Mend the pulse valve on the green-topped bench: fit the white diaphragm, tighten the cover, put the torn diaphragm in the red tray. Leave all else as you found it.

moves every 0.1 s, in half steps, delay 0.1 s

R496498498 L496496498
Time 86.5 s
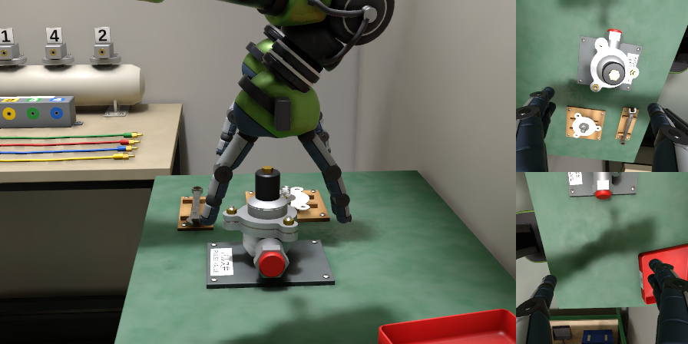C519 R500572427500600500599500512126t500425646i512574647m488574647e443489394 L501573492500600500401500488126t500575645i512426647m488426647e437487484

R497498500500500494500 L497500500500500494500
R496500498502500487500 L499502498502500487500
R496500498503500476500 L496502498502500477500
R492498497504500468500 L492498497504500468500
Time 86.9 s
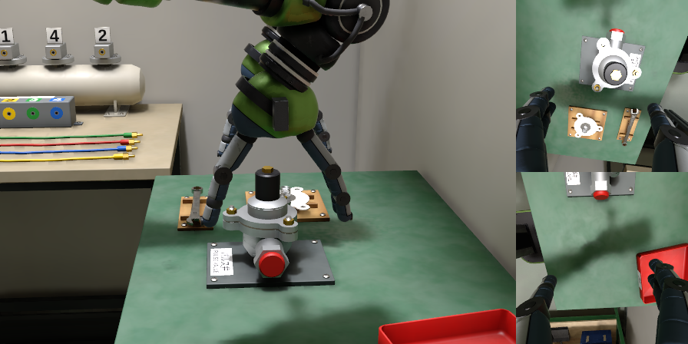C519 R501573427506600501599494512126t500425646i512574647m488574647e439493392 L501573493506600501401506488126t500575645i512426647m488426647e433491484

R492496497503500470500 L487494498503500470500
L490492498
hold
R500500500
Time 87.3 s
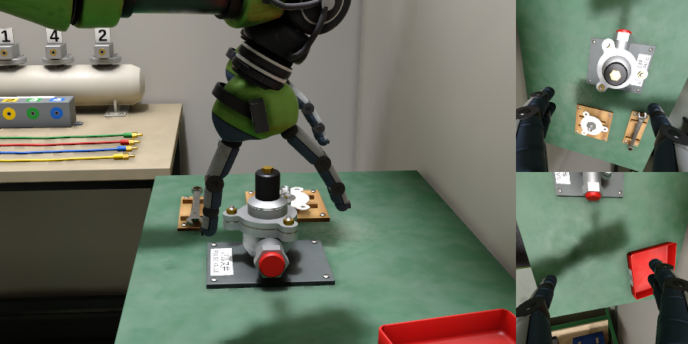C519 R500572427519598503597481512126t500425646i512574647m488574647e430499389 L500572492519598502403519488126t500575645i512426647m488426647e423499483

hold
hold
hold
hold
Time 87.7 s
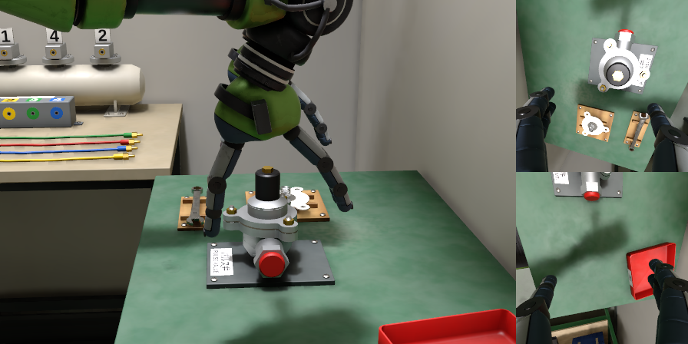C519 R501572427518598502598481512126t500425646i512574647m488574647e430499389 L501573492518598502402518488126t500575645i512426647m488426647e423499483

R493496498 L493496498
R492496497 L493496498
hold
L496498498
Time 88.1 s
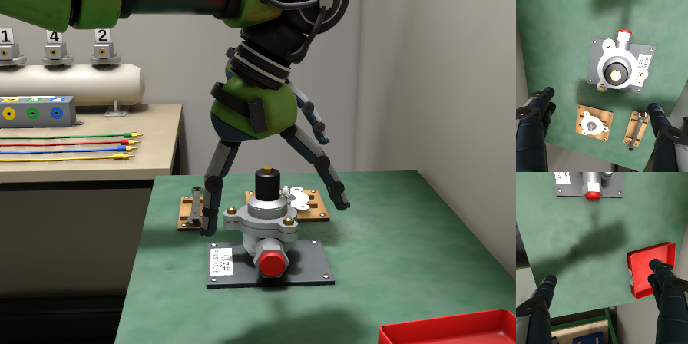C519 R500572426519598502597481512126t500425646i512574647m488574647e430500389 L500572492518598502403519488126t500575645i512426647m488426647e422499482

hold
hold
R489494494509490479500 L485492498500490476500
R480490489517478459500 L472488495502478453500
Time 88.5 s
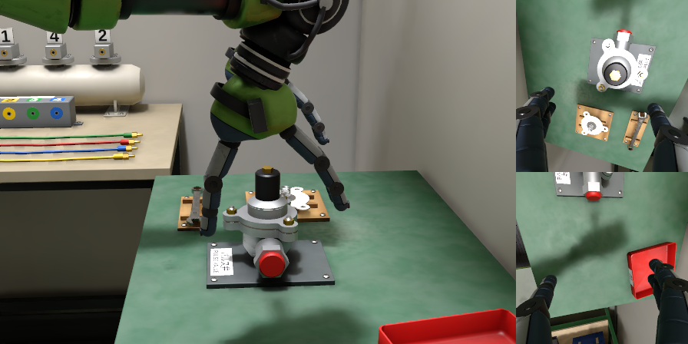C519 R500572427521598504597479513126t500425646i512574647m488574647e428501388 L500572492521598503403521487126t500575645i512426647m488426647e420500482

R469484482519466446500 L454482493500466442500
R458472479511448451500 L437470489494450450500
R454468474497434460500 L429466488484436466500
R455472473484426466500 L426470488473426484500
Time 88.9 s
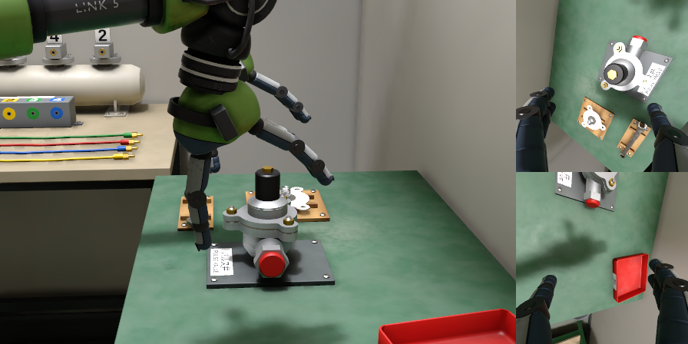C519 R494568424544588521580452535126t500425646i512574647m488574647e408511378 L491568491547588510420547462126t500575645i512426647m488426647e394511479

R459478474475426471500 L427476489466424498500
R461480476469426477500 L428478491463424509500
R459476477463426485500 L426476491463426519500
R455474476459426496500 L423476490464424523500
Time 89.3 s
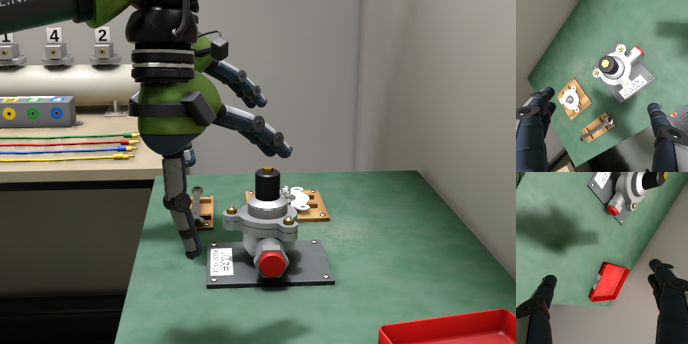C519 R488564419546585527549451572126t500425646i512574647m488574647e396513373 L479564489540591512446534423126t500575645i512426647m488426647e382513478

R455474476456426504500 L421474489467424526500
R458476476455426510500 L421476489468422528500
R459476477455424512500 L423476490471422528500
R459476477456424514500 L426478491475420532500
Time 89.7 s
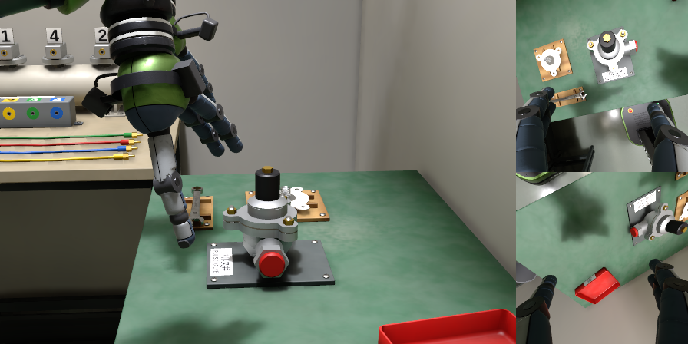C519 R480560415532592521512474596126t500425646i512574647m488574647e393513372 L466560487521598508484511402126t500575645i512426647m488426647e374514477

R459476477459422517500 L428480491478422532500
R459476477462420520500 L438482490482432529500
R460476479464422526500 L451486492489448520500
R466480482470432529500 L469490495495470512500
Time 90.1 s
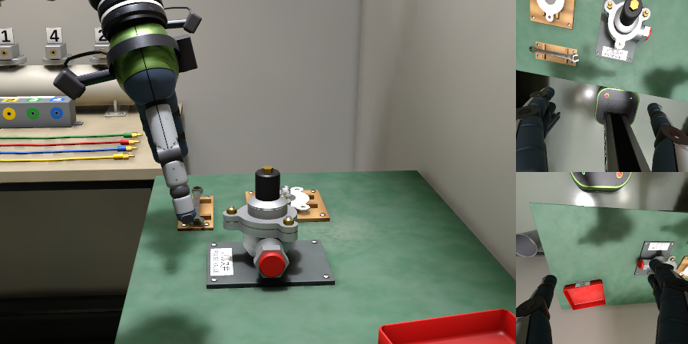C519 R473556411514599510468495595126t500425646i512574647m488574647e391514371 L455557485502600501524500403126t500575645i512426647m488426647e368514475

R474484485477448528500
R485490492485470519500
hold
hold
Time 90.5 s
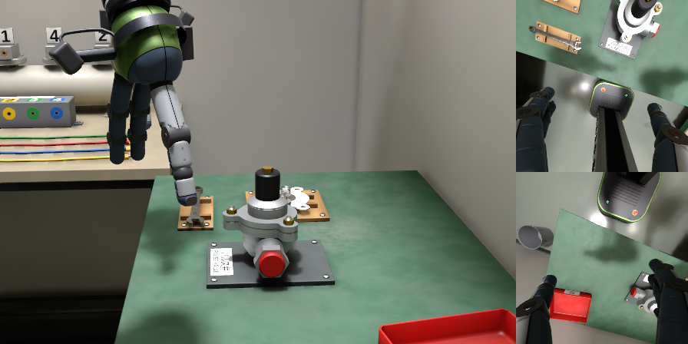C519 R470554409501600500447500585126t500425646i512574647m488574647e393513372 L453557485500600500529500404126t500575645i512426647m488426647e367514475

hold
hold
hold
hold
